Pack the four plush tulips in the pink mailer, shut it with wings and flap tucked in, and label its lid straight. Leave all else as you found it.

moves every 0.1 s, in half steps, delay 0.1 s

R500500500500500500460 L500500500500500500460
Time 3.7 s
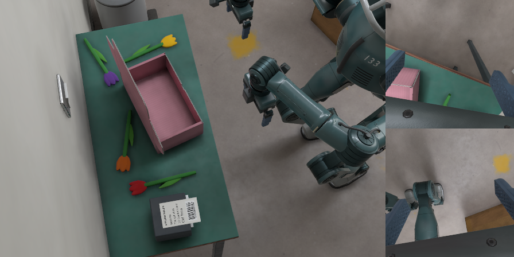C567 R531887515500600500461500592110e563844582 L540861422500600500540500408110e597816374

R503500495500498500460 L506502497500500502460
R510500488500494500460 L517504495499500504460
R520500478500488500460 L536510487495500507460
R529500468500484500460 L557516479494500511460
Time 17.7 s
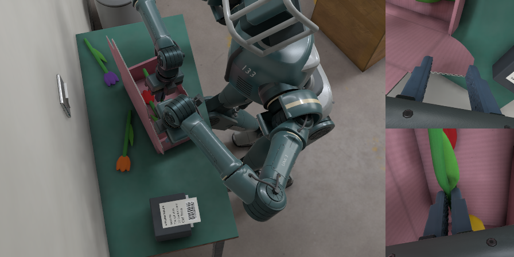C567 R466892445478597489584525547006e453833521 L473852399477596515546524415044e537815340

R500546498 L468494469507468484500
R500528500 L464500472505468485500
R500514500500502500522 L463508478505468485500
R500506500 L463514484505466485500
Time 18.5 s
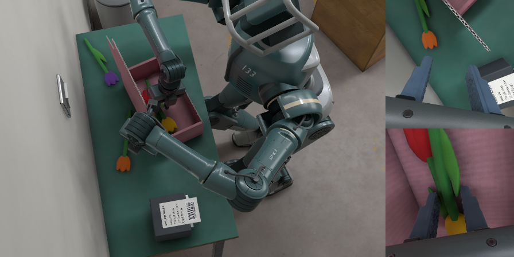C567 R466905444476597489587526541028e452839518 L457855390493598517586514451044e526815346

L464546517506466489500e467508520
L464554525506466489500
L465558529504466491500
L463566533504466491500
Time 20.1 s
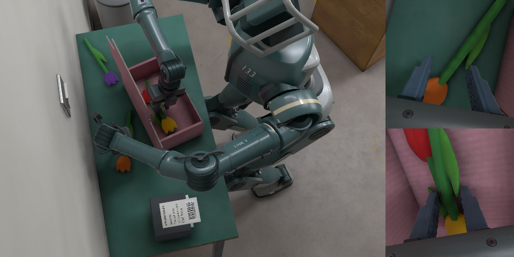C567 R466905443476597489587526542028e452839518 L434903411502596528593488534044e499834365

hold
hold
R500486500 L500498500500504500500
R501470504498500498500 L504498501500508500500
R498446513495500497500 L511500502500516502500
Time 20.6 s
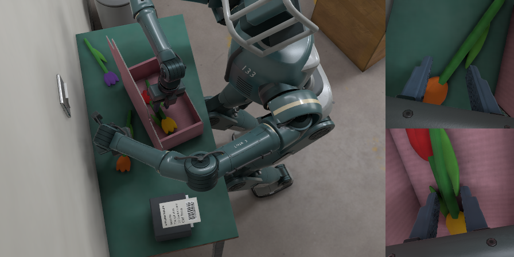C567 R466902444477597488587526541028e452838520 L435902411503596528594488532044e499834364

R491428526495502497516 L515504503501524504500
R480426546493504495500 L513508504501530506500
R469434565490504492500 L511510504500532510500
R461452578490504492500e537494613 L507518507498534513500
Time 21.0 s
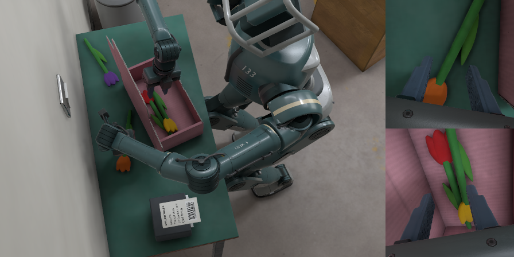C567 R463888452480597484589525538044e454833530 L437904411504596528599492514044e500835363

R457470585490506492500 L503526506498532513500
R453484588490506490500 L501532506497520509500
R449490591490504490500 L499532504499510504500
R445494589492504489500 L501522504
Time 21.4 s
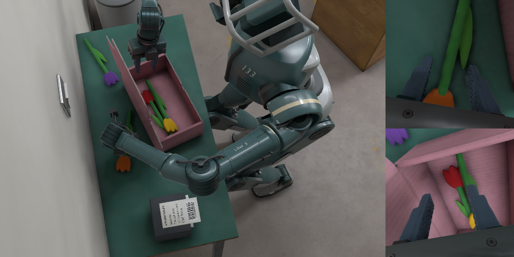C567 R453882471486596476592521533044e464835556 L438909413502597526600500494044e500838363

R442496584494504487500 L500510502500500500463
R437500577492500481500 L500504500500500500500
R429506568494498477500 L500504500
R420520543498492476500
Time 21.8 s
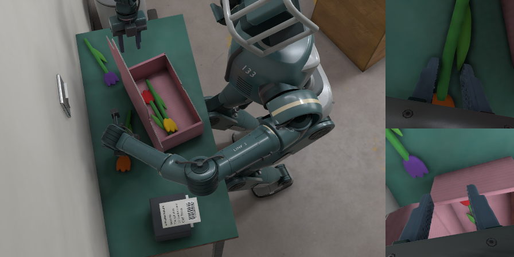C567 R440881489498595470594512531044e476841570 L438912413502597526600500493025e500839363

R413532514500486480500e455502453
R416548485506478489500e441502432
R427560467508474501500e439508422
R446568461507476505500e456514435
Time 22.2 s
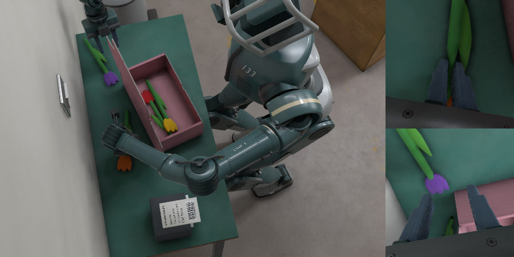C567 R421890491514595473590499543044e468843562 L438912413502597526600500493008e500839363

R466568468507482505500
R484552481505490505500
R496530491
R500512498500498502500
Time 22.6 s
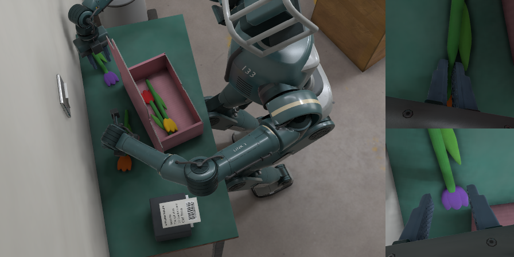C567 R415903486514596478585500553044e460846551 L438912413502597526600500493008e500839363

hold
hold
hold
R502508500 L500484498500498500500
R502520500 L501462494502496502500
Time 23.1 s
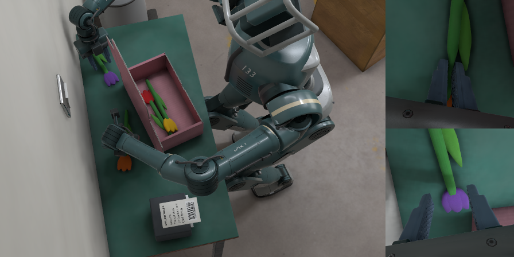C567 R415903486514597478585500553044e460847551 L438912413502597526600500493008e500839363

R504532499 L506432487505492503500e522460478
R504536497500498500500 L511410480507490505500e533448470
R504528497 L516402475509490504500
R502516500500500500463 L519402470509488504500
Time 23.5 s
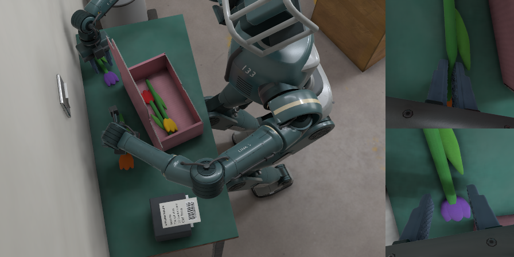C567 R415909485514597478584500554044e460849550 L439898410498596529600503499007e504832358

R500508500 L520402466509488504500
R500504500 L522400463509488504500
R500502500 L524402463511488502500
L526404463511488502500
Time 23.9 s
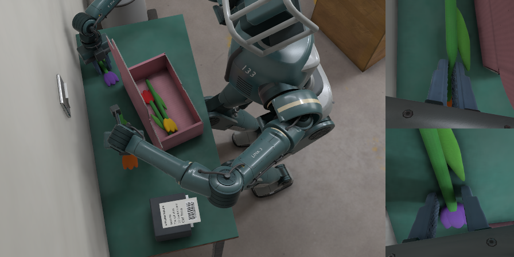C567 R416912485514597478584500554026e460850550 L443876403491593535599506508007e515824350

L525404461509488504500e547468479
L525404461511488504500
L528404462511488502500
L532406464511488502500
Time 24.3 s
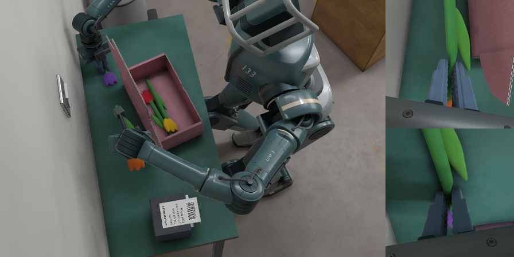C567 R416912485514597478584500554008e460850550 L449854394485590542598508518007e526818344

L537404471513488504500
L545410480515488503500e550484485
L559426499517488505500e560490481
L569452524517492505500e563504476
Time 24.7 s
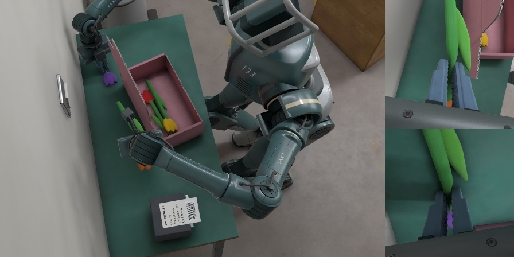C567 R416912485514597478584500554008e460850550 L460831388477584550595508530007e540814339

L566492551513496504500
L558532571509500503500
L545556579
L532564577500500498500
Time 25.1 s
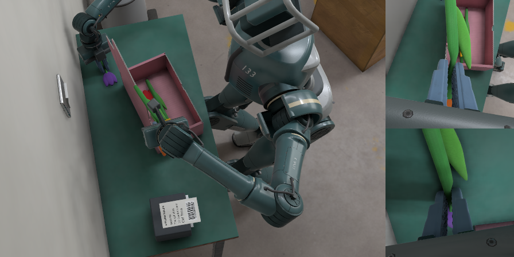C567 R416912485514597478584500554008e460850550 L472831398473579556594509533007e548817336

L523570579495498495500
L512574577490498492500e469478518
L503576575488496490500e452468529
L495576574486494490500e438466538
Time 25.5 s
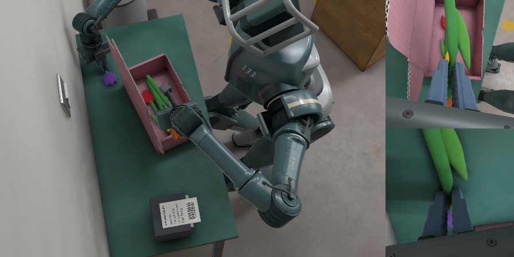C567 R416912485514597478584500554008e460850550 L477848417476582551594506534007e542814339

L491578571484494489500e426464550
L488580565481494487500e420466563
L486584559482494489500e421474569
L485588553484494491500e425482571
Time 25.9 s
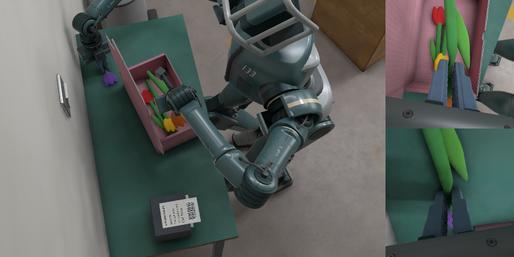C567 R416912485514597478584500554008e460850550 L476863431481589541593503537007e529808348

L488592547486494490500
L491596540488494492500
L493600530489496494500
L496598521491496496500
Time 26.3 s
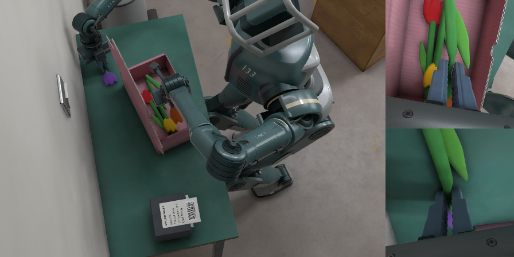C567 R416912485514597478584500554008e460850550 L473884442487595529591500541007e513807364

L498584513495496497500e461520542
L499566504496498499500
L500542500
L500522500500500500521
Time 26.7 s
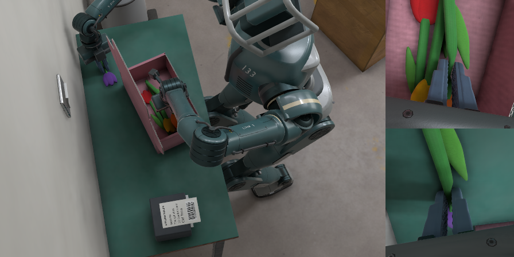C567 R416912485514597478584500554008e460850550 L472905445489597523590500543007e503812374

L500510500
L500504500
hold
hold
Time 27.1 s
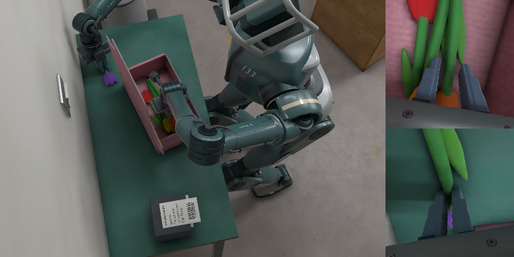C567 R416912485514597478584500554008e460850550 L472907445489597524590500543029e502813374

hold
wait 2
R500486500 L500484498
R503468504502502498500 L501466496
R510442510501508494500 L502440489503500504500
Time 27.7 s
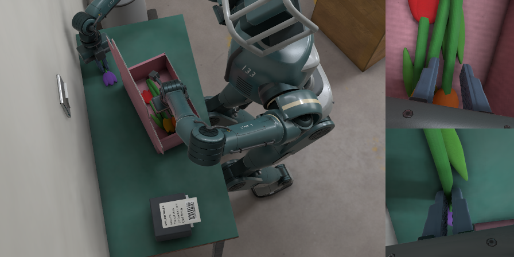C567 R416909485514597478584499554008e460850550 L472904445489597524590500543028e503812374

R522424520502512489500 L503416481505500505516
R538414532503516483500 L507404470505500505500
R554418539505520481500 L509404458505500505500
R567426543505520481500 L509410448507500507500e575484433
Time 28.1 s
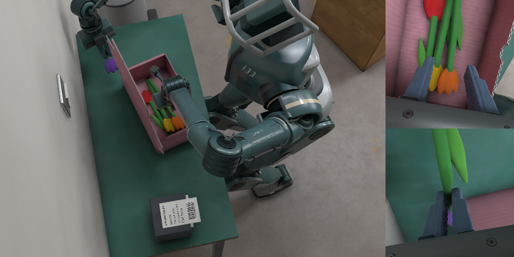C567 R422893491521595478589490544008e463844555 L473885440485595527590502543044e512807365

R578434537507518480500 L511416439510500508500e581496430
R583440511506512489500 L510422431510500508500e583510430
R582446481504506499500 L509428425510502508500e582522434
R577456455504498509500 L506428424512504508500e579530441
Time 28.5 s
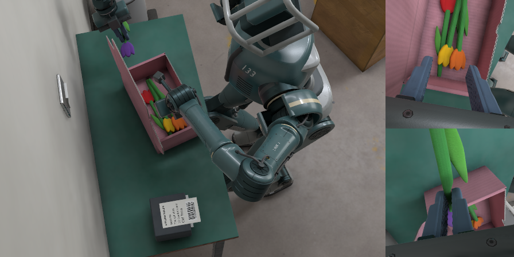C567 R442877494527594479592481533008e471839565 L476865423478591535590505543044e534807346

R569466434503490518500 L500430423511506506500
R561474422502486522500 L484440424513512504500
R556478417500484522500e474464456 L464452427514518501500
R553482413500484522500 L441474432516518501500
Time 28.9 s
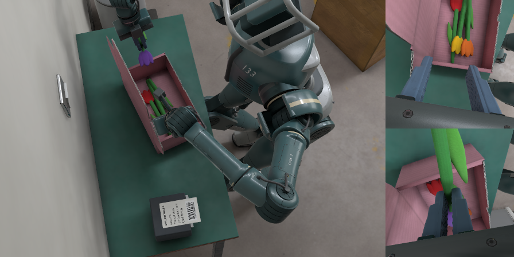C567 R454871480515597482592493540008e468835561 L474852408478587545593505537044e544813338

R553488413502484522500 L423496437516512501500
R555496411501488516500 L419510444516508501500e458522506
R555504413498492511500 L424512451516504501500
R556524419494498501500 L445508465513502502500
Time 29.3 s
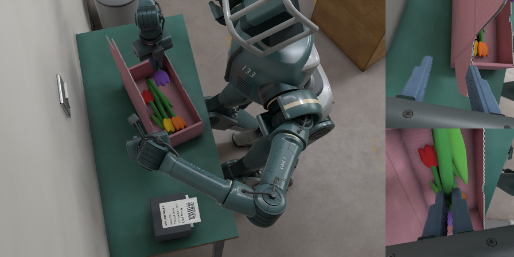C567 R466869460503599484587506549008e461827546 L458851394482580557596501529044e538820337

R552548428492506491500 L468506479509502503500
R541574446492508487500e480526457 L484502491
R530592462492508487500
R518600478494506489500
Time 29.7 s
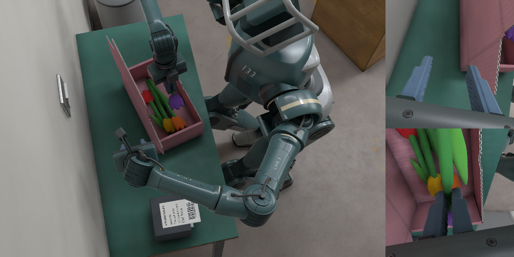C567 R477882446507598479589503546008e456828531 L451852390482576562596500528044e533823338

R510600488497504492500
R505582495497502496500
R504558497
R500536500
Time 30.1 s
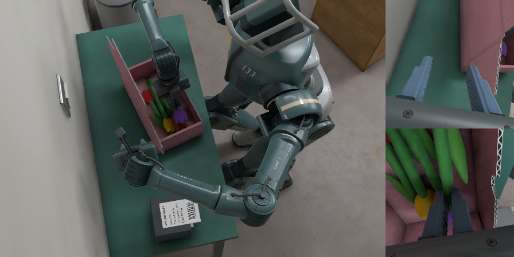C567 R479903443511597477590500543008e453841528 L451852390482577562596500528044e533823338

R498520500500500500520
R498508500
R500502500
hold
